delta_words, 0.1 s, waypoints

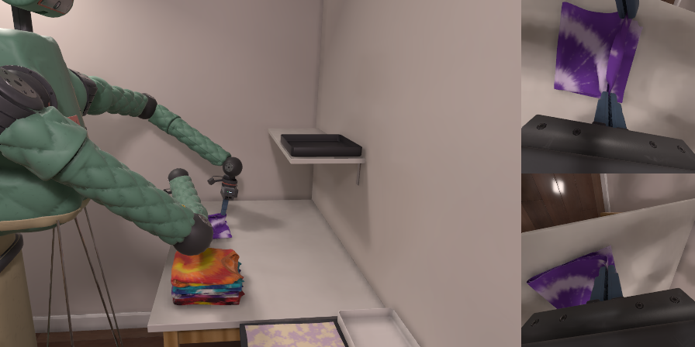R -291 625 1516, 14 90 40, -18 -38 91, 3. L -155 623 1549, -19 97 -13, -20 9 98, 2. Base. Camera 1472, 1 27 96, 100 -2 0

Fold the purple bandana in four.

R left 4 down 38 away 14 tipaway 1 close 3 L left 3 down 38 away 15 tipaway 0 open 2 B500499500
